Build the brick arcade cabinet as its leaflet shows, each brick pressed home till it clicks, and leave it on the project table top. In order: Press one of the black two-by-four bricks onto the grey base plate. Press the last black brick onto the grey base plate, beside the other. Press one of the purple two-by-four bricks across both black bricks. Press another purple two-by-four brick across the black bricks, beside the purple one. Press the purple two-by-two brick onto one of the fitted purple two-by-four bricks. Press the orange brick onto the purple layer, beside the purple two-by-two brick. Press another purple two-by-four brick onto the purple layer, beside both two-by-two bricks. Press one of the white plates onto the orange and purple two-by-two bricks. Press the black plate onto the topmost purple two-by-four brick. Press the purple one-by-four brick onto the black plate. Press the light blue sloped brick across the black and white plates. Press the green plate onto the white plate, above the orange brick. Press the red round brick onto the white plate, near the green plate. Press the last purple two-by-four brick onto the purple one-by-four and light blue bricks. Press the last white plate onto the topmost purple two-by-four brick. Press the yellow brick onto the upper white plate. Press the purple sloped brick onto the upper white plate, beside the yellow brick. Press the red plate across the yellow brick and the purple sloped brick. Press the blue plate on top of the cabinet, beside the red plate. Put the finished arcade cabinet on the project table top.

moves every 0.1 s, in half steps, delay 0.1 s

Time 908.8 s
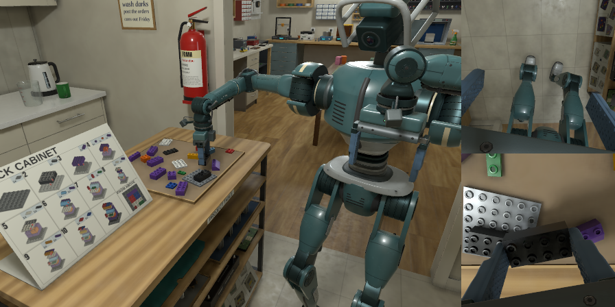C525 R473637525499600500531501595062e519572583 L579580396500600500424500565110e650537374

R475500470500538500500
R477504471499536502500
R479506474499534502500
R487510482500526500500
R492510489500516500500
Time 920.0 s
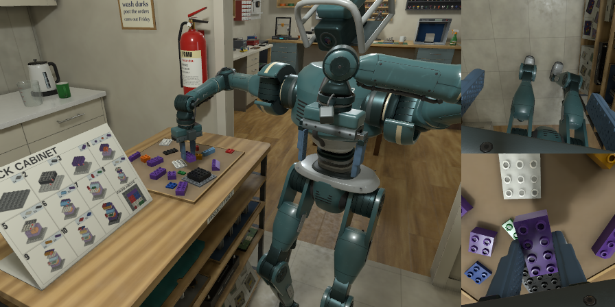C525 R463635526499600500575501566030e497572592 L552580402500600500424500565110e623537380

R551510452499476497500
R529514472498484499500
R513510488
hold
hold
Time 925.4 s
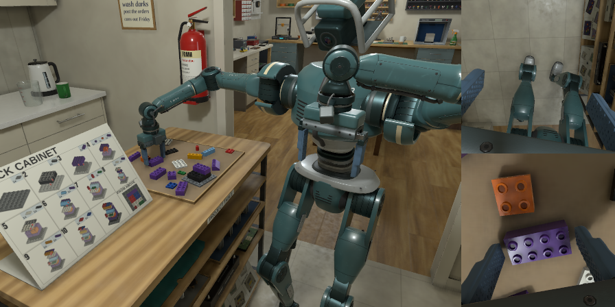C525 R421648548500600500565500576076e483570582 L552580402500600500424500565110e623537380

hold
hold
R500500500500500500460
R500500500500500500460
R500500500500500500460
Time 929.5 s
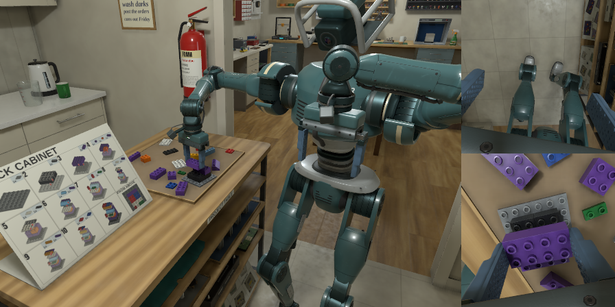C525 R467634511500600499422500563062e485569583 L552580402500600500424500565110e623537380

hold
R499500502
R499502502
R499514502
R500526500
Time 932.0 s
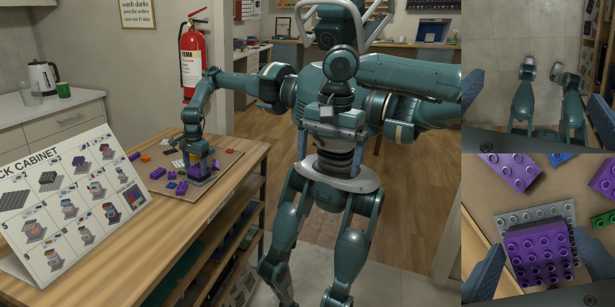C525 R467638511499600499422500563073e485570583 L552580402500600500424500565110e623537380

R479446505500530500471
R462464510500538500500
R452488512500540500500
R449508513503540499500
R449520513503540499500
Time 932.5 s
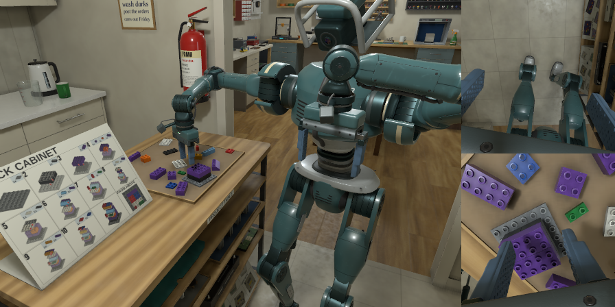C525 R457631513500600499446500584044e485570583 L552580402500600500424500565110e623537380

R449528513500540500500
R452530512499540502500
R456530512500538500500
R462530510500534500500
R472524506500526500500
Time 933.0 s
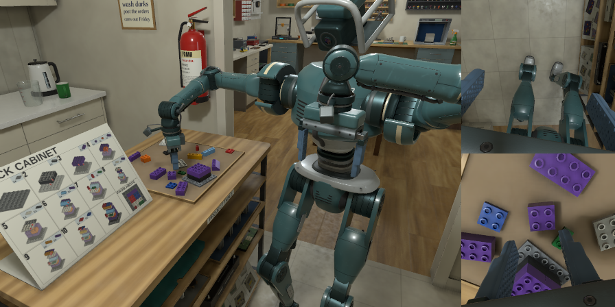C525 R445638516500600499478501598044e482569580 L552580402500600500424500565110e623537380

R485518504501516503500
hold
R499504502500502500500
R500500500
hold
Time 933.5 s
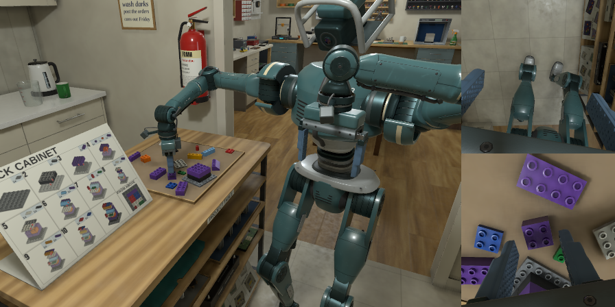C525 R443641517500600500486500599044e481569579 L552580402500600500424500565110e623537380

hold
hold
R500512500
R500524500500502500500
R500532500
R500530500
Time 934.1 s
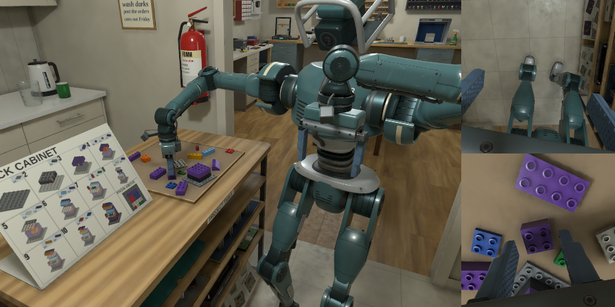C525 R443645517500600500486500599044e480569579 L552580402500600500424500565110e623537380

R500522500
R500514500
R500506500
hold
R500500500
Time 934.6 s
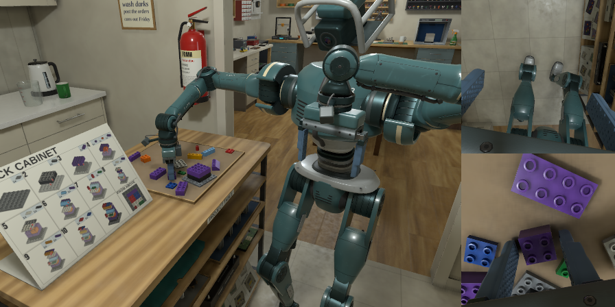C525 R443648517500600500486500599044e479569578 L552580402500600500424500565110e623537380

R500500500500500500460
R500500500500500500460
R500500500500500500462
hold
hold
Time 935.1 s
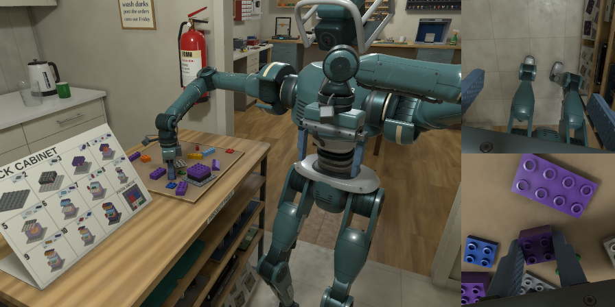C525 R443648517500600500486500599030e479569578 L552580402500600500424500565110e623537380

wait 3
R500484500500496500500
R502466501500490500500
R508452502500478500500
R519448503500468500500
R530452502500462500500e521506520
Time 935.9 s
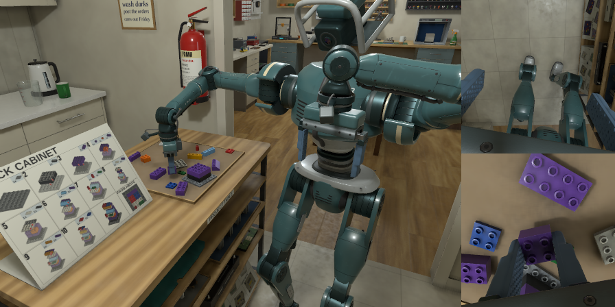C525 R445639517499600499472500596030e482569581 L552580402500600500424500565110e623537380

R540458504500462500500e525510521
R548468506500462500500e528510525
R555476505501462498500
R559484507501462498500
R559488507501462498500
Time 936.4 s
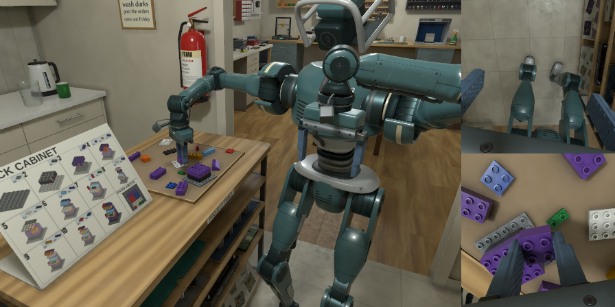C525 R458631518499600500441500581030e489571587 L552580402500600500424500565110e623537380

R557494506500464500500
R553500506500468500500
R536506504500476500500
R519510503501484498500
hold
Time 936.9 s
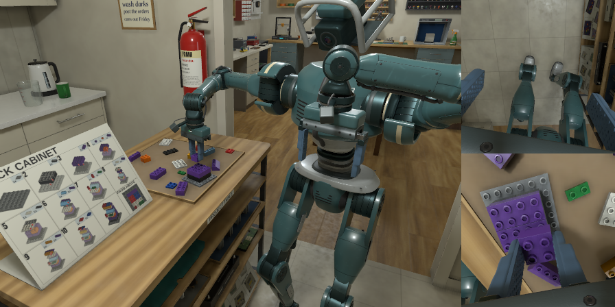C525 R469632520499600500423499563030e494571590 L552580402500600500424500565110e623537380

hold
R500500500
hold
R500502500
R500508500
R502516501498500499500
R500518500
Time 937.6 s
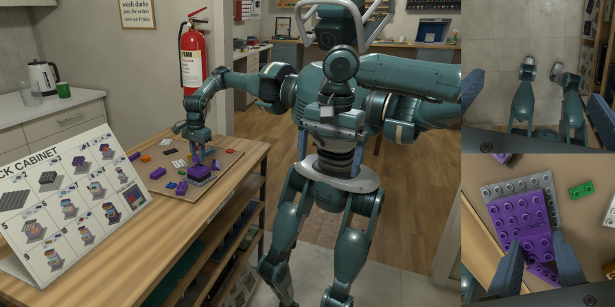C525 R469634520500600500422500563030e494571590 L552580402500600500424500565110e623537380

R500514500
R500512500e500504500
R500510500e500506500
R500512500
R500514500
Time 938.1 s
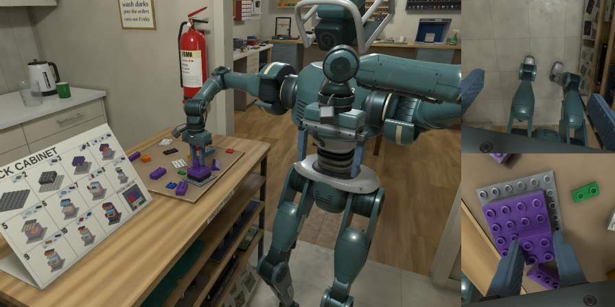C525 R469637520500600499422500563030e494571590 L552580402500600500424500565110e623538380

R500518500
R500520500
hold
hold
hold
R500510500
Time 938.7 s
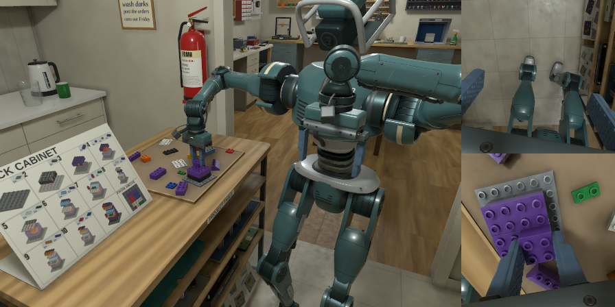C525 R469637520500600499422500563030e493571590 L552580402499600500424500565110e623538380

R500504500500500500511
hold
hold
R500498500
R500496500
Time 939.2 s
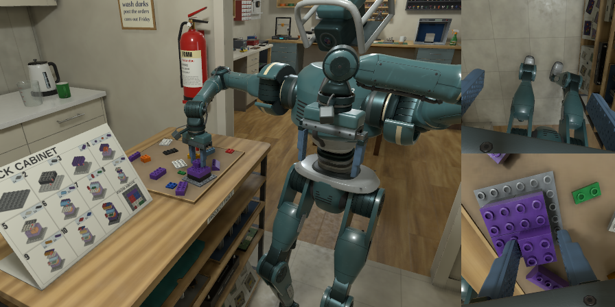C525 R469638520500600500422500563041e493571590 L552580402500600500424500565110e623538380

R497482501
R495468502
R484460510
R466462519500502500503
R444476532500504500500e509510504
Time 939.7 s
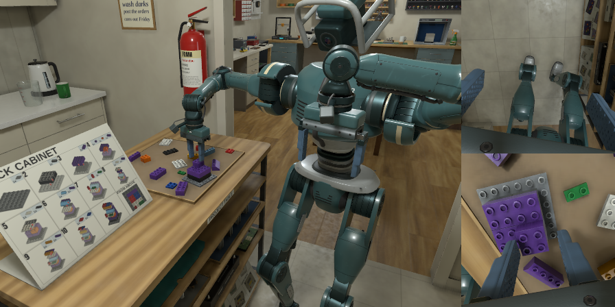C525 R465630522499600499423500563044e495571591 L552580402500600500424500565110e623537380

R425494543500504500500
R415508549500504500500
R412516552500506500500
R412518552502506501500
R410520551502506501500e479502485
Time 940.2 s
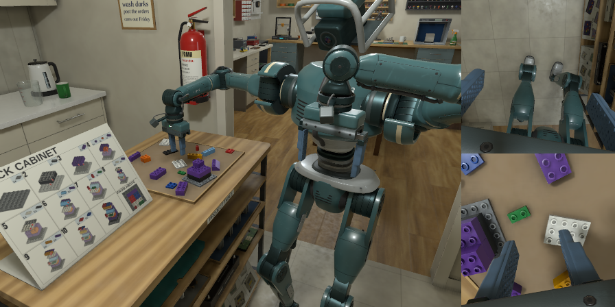C525 R444631534500600499426501567044e494571590 L552580402500600500424500565110e623537380

R409520553501506503500
R409518553499506502500
R411520554
R412520550502504501500
R419520547502506501500
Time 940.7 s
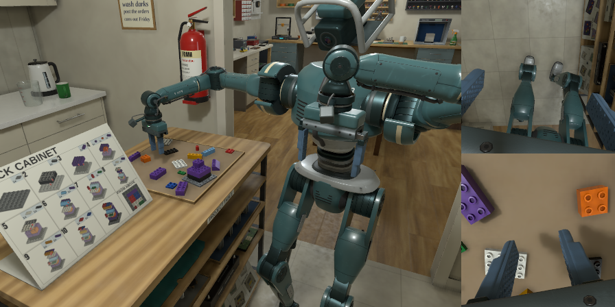C525 R421636548500600499429501570044e486570584 L552580402500600500424500565110e623537380

R426520541501506503500
R447520530
R471518519
R487510507
hold
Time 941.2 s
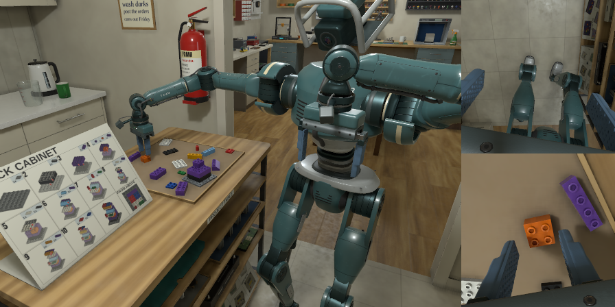C525 R409641555500600499431500572044e479569577 L552580402500600500424500565110e623537380

hold
hold
hold
R500512500500502500500
R500526500
R500532500
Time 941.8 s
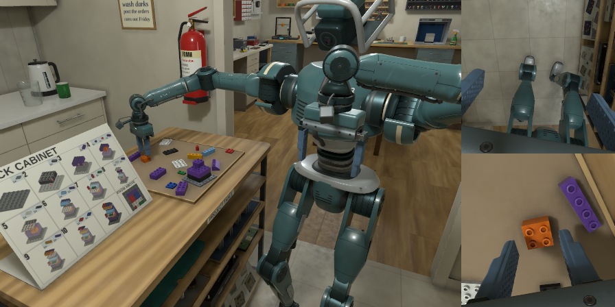C525 R409642555499600499431500573044e478569577 L552580402500600500424500565110e623537380

R500528500
R500522500
R500514500
R500508500
hold
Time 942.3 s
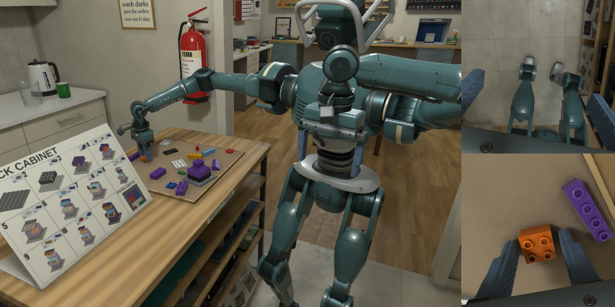C525 R409648554499600499431500573044e477569575 L552580402500600500424500565110e623537380

hold
R498500499500500500460
R498500499500500500460
R500500500500500500460
hold
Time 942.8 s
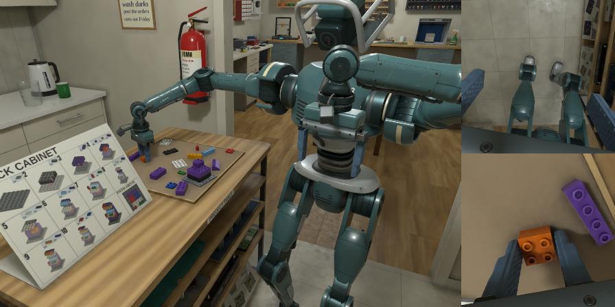C525 R409648554499600499431500573031e477569575 L552580402500600500424500565110e623537380

hold
hold
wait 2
R508488493
R521478484500498500500
R546470465500496500500
